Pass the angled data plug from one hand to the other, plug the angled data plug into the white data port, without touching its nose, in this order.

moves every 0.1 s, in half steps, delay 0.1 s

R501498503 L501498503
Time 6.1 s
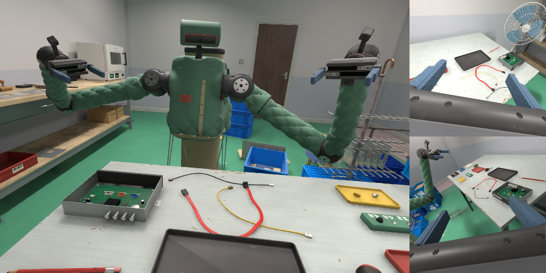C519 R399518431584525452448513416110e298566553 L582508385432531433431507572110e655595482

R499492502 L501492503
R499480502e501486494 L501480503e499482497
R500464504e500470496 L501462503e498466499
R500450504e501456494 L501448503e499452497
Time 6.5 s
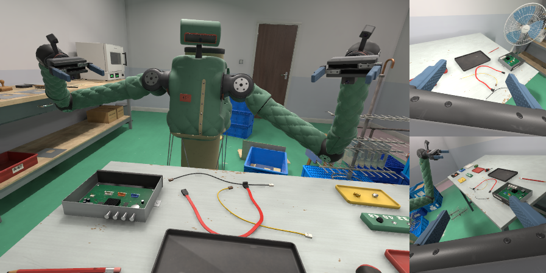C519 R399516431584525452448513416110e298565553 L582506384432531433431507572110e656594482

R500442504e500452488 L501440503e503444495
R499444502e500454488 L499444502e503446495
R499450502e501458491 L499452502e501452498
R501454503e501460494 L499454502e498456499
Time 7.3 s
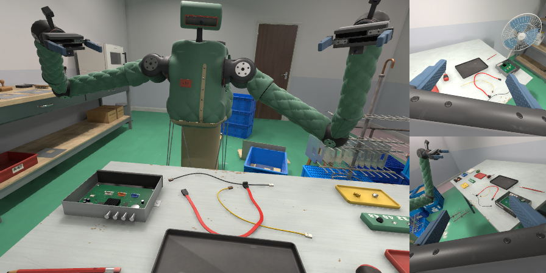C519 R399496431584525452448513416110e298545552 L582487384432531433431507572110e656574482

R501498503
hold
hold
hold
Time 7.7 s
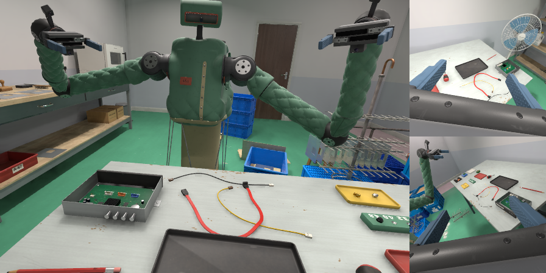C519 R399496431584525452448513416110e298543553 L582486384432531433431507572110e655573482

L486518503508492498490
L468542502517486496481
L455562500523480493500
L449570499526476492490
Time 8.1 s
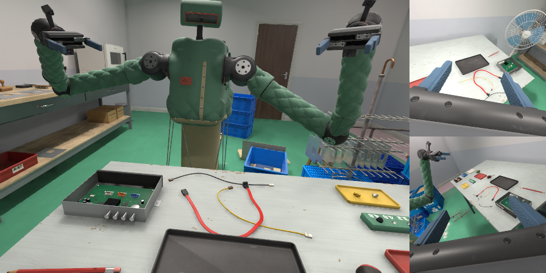C519 R399496431584525452448513416110e298543553 L578492384437537431427503568091e657572484

L446574500529474492500
L449576499529474492491e516460489
L449578499530474493500e507462474
L447578498530474493490e496468460
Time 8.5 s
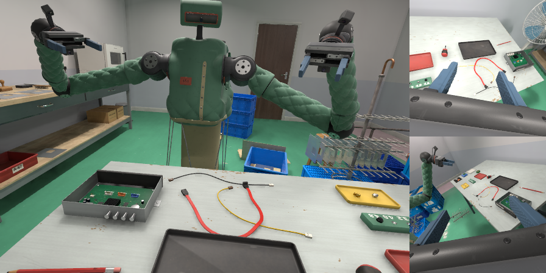C519 R399496431584525452448513416110e298543553 L567508383453554430416495553072e661564485

L449576499530474493500e487476449
L451578500529474492491e471494440
L451580500529474492500e457514433
L450578497529474492490
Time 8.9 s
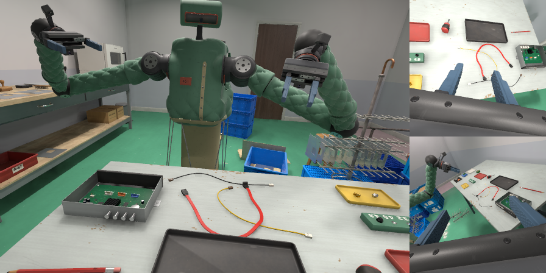C519 R399496431584525452448513416110e298543553 L557525383469571436407490535053e659560476

L452578498530476493500
L452578498530476493491
L453580497530474493500e456500438
L454578498529474492496e478464444
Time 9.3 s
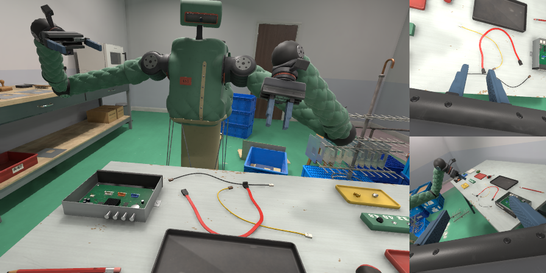C519 R399496431584525452448513416110e298543553 L546542382483584449402490515034e648565463

L459580498529474492500e485448448
L461580499530476493500e480452448
L464584497530474493500e473462448
L467582496528476494500e468474452
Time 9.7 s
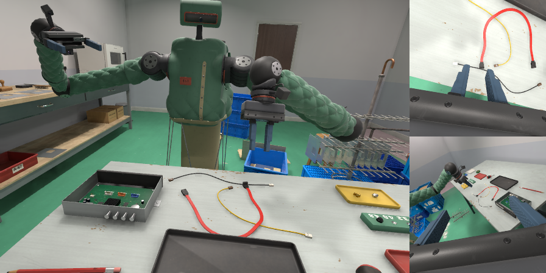C519 R399496431584525452448513416110e298543553 L536562380499595468400496492030e643554449

L474574496521480497500e473486464
L485558498514488497500e478504479
R502496504 L493542500507494500500e485514491
L496528500
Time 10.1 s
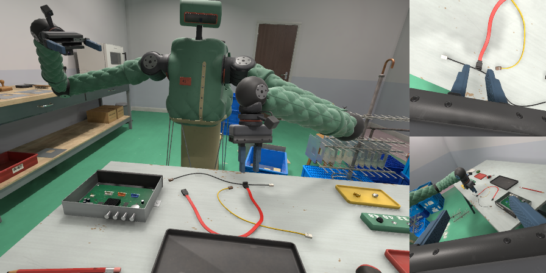C519 R399496431584525452448513416110e298543553 L532574380504598479402500482030e640552445

L501512498
L502502501
hold
hold
L502498501
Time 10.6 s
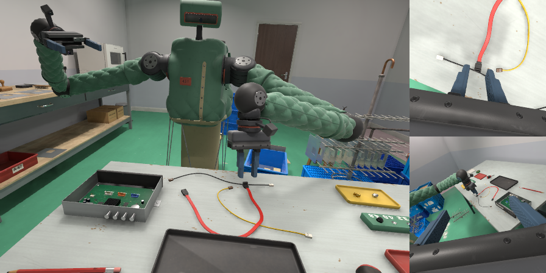C519 R399496431584525452448513416110e298543553 L532577379504598479402500482030e639554445

hold
L503496502
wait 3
L503512492
L503524483500498500500
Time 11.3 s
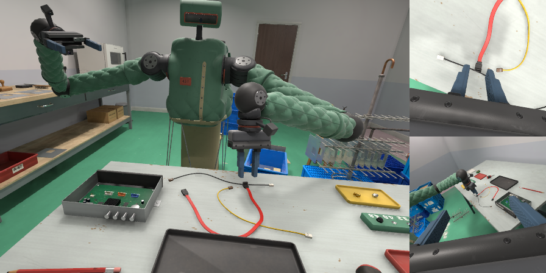C519 R399496431584525452448513416110e298543553 L532577379504598479402500482030e639554445

L502532482
L501530487
L501522494
L504512498
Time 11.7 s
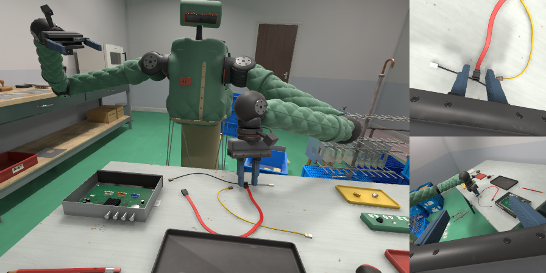C519 R399496431584525452448513416110e298543553 L532583376504598480402500481030e638556445

L503504499
hold
L502500501500500500470
hold
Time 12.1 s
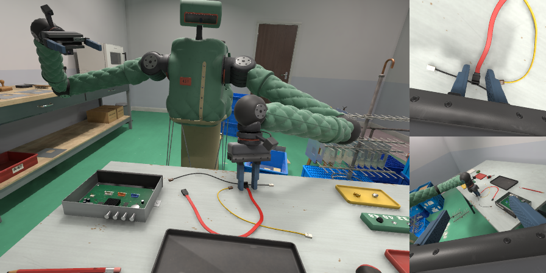C519 R399496431584525452448513416110e298543553 L532585375504598479402500481030e638556446

hold
hold
hold
hold
R520510494508500495490 L499478502499500509500
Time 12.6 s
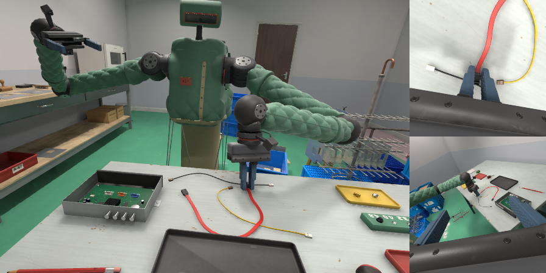C519 R399496431584525452448513416110e298543553 L532585375504598480402500481013e638556446

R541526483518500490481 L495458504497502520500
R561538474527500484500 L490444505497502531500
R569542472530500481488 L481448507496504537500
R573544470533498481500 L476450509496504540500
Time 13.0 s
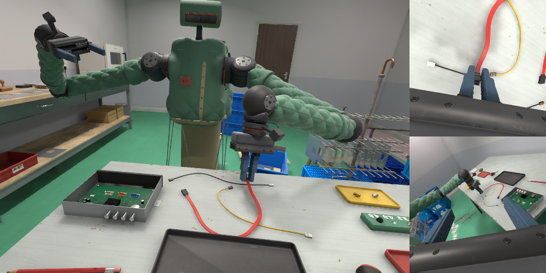C519 R407502427586524455450529419082e298545547 L530577376489597478403485482013e641555448

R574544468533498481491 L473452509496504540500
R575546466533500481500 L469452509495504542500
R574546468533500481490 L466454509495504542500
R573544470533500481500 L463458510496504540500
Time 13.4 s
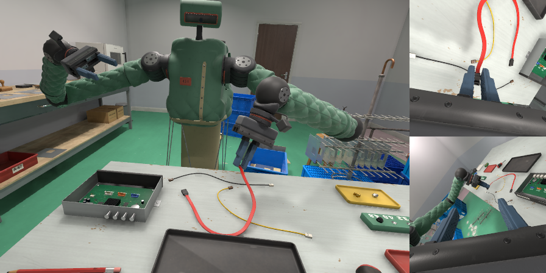C519 R422512420590521462456555428063e303553532 L524567377462589476411458485013e646556454

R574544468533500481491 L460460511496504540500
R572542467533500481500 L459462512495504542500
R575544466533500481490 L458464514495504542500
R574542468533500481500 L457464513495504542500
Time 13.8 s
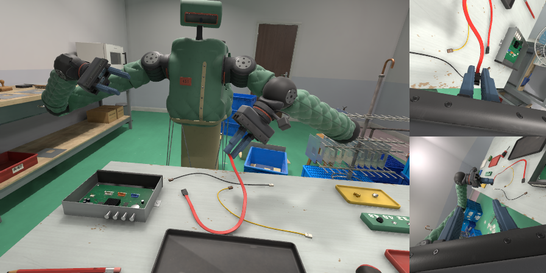C519 R438522412593517467466576444044e309562519 L516560379437574475426433489013e648560459

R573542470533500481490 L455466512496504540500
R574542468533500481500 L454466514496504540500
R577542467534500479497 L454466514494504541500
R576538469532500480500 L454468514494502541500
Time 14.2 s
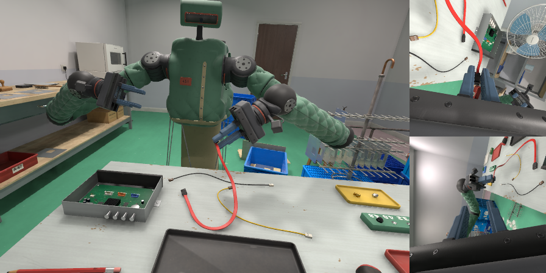C519 R453531405595511471479591465030e318570506 L506553382418552476448415493013e647568463

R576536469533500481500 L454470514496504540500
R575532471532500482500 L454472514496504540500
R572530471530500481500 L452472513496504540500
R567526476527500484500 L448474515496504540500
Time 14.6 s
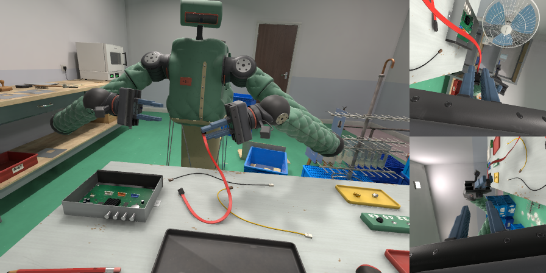C519 R469539398596504473492599487030e329578496 L497547384406527477473404496013e642579467

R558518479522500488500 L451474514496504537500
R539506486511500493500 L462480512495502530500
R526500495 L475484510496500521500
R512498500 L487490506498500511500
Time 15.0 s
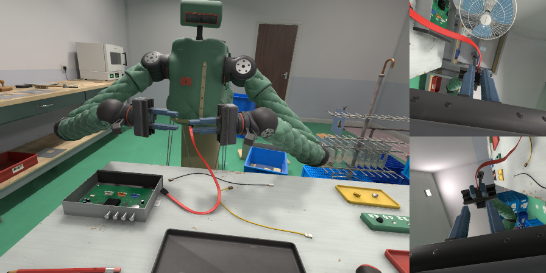C519 R480542394596500474500600500030e338583488 L489543386402503478497400499013e631594470

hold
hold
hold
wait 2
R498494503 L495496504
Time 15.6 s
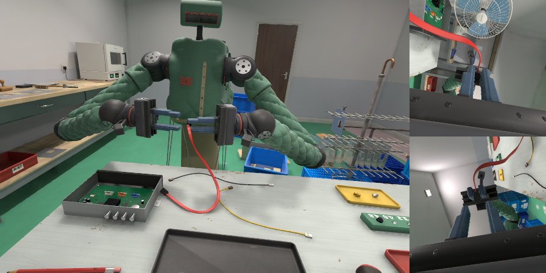C519 R481542394596500474500600500030e339583487 L488543386402500478500400500013e628597471

R497494505
hold
hold
hold
R513498498501490498500
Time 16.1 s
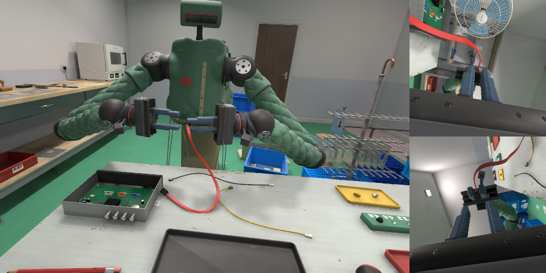C519 R481542394596500474500600500030e338583487 L487543386402500479500400500013e628597470

R525498494499482497500
R529500492499484497500 L499498502
R522498495499492497500
R514496500
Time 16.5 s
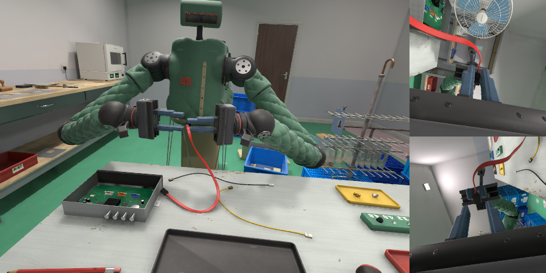C519 R485542393598499482501600500030e345587483 L487543386402500479500400500013e628597470

R508496503
R502496501 L498496503
hold
hold
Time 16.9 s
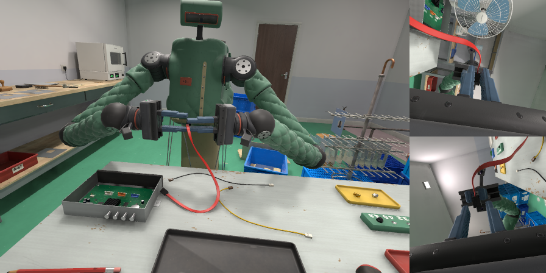C519 R487542392599498483502600500030e347588482 L487543387402500479500400500013e628597470

hold
R499498502500500500470
hold
hold
hold
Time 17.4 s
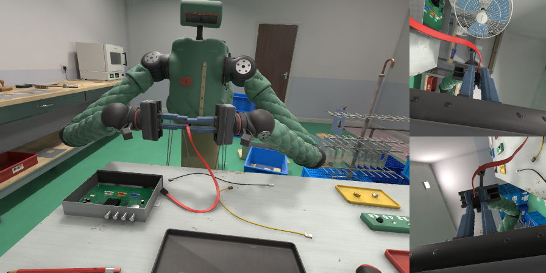C519 R487542392599498483502600500013e347588482 L487543386402500479500400500013e628597470

hold
hold
L498496503500500500520
hold
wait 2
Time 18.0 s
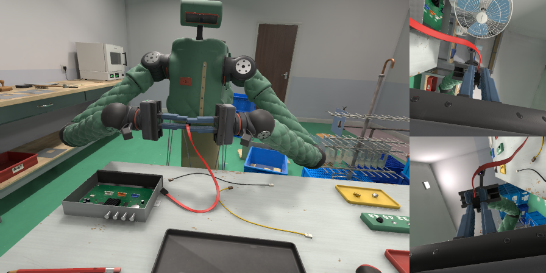C519 R487542392599498483502600500012e347588482 L487543387402500479500400500023e628597470

L499498502
hold
R492496497499500509500 L511496505500498500500
R479498485498502522500 L532492506500494500500
R468500476498504534500 L552482504500486500500
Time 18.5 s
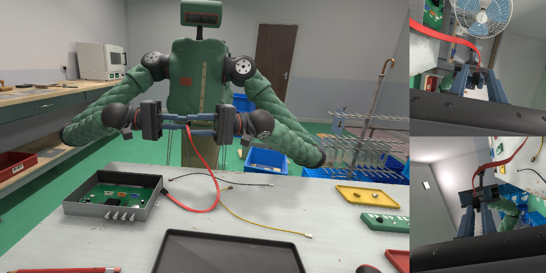C519 R487543392599500483500600500012e346586481 L488543387402500478500400499033e629597471

R465502473500504538500 L563470497500476500500
R463504472499504539500 L559462492498472499500
R463506472499504539500 L546458486498474499500
R465510473499502539500 L527466486500480500500
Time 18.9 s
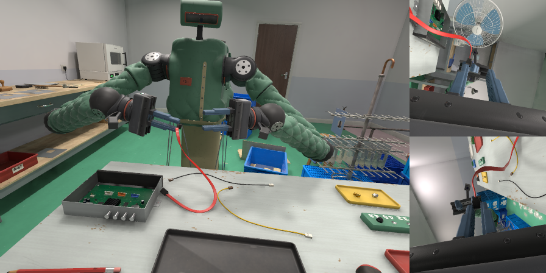C519 R480544386595524481475597500012e337568475 L500538386407500464500400500033e641589477

R463510472499504539500 L515474488500486500500
R463512472499504539500 L506484494500492500500
R464512475499504539500
R467514477500504538500
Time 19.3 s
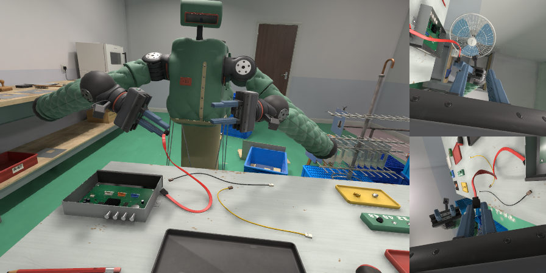C519 R473546380584549478450587500012e333553470 L504533383411500454500400500033e643587477

R467516477500504538500
R466518479499504539500 L498496503
R466518479499504539500
R466520479497504538500
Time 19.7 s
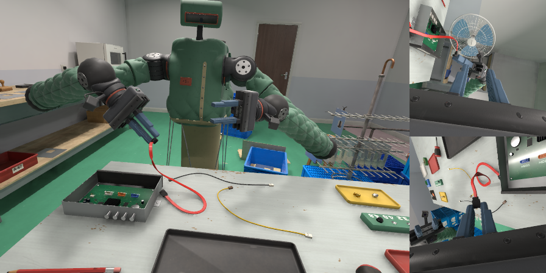C519 R466551375567570476428570501012e334541465 L504533383411500454500400500033e642587477

R466522479499504539500
R468524480499504539500
R472524480500504538500
R471528482500504538500
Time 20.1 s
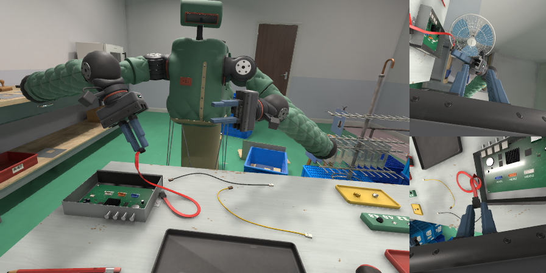C519 R460556370545585474412547503012e336531459 L504532383411500454500400500033e642587477

R471530482499504539500
R474530484497504538500
R478534486497504538500
R480536490500504535500
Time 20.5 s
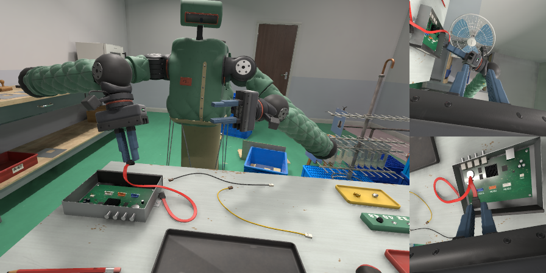C519 R454562365520594473403522506012e341525453 L504532383411500454500400500033e642587477

R484538492500502531500
R487534494499502521500
R493530500
R496518502
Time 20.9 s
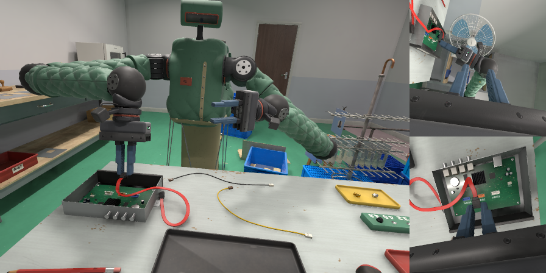C519 R451571363499596472400501507012e347522449 L504533383411500454500400500033e642587477

R498508503499500502500
hold
R501496503500500500500
L499498502
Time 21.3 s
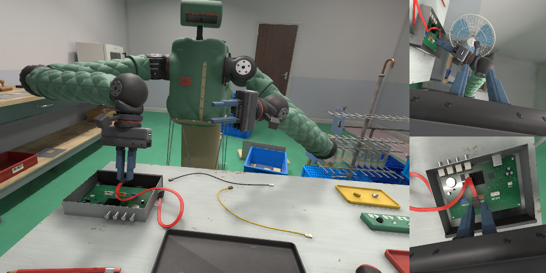C519 R451573363497596472400499508012e347523448 L504532383411500454500400500033e642587477

hold
hold
hold
hold
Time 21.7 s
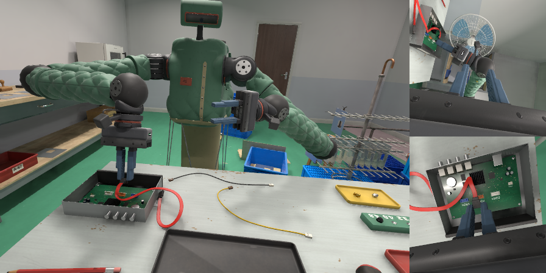C519 R451573363498596472400500508012e347523449 L504533383411500454500400500033e642587477

R482498498
R465502495
R459506494
R464508494501500498500
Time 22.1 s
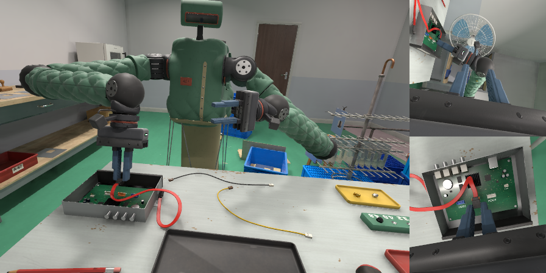C519 R448574362498596472400500508012e345523450 L504533383411500454500400500033e642587477

R470510495
R476510497
R487510499
R493508500
